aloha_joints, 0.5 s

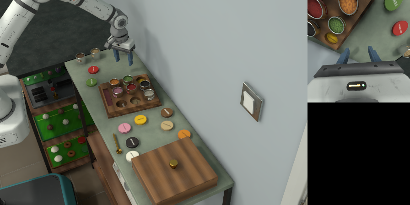R joints -14 42 94 2 41 -30, 632 151 83, 4 3 -100, -68 73 -1, 58. Torso joints 544. Base. Camera 319 -1281 1186, 22 70 -68, 94 -33 -4
[-0.251, 0.734, 1.638, 0.027, 0.722, -0.522, 0.53, 0.544, 0.000, 0.000, 0.000]

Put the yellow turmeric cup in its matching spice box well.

[-0.426, 0.827, 1.451, 0.042, 0.757, -0.351, 0.53, 0.544, 0.000, 0.000, 0.000]
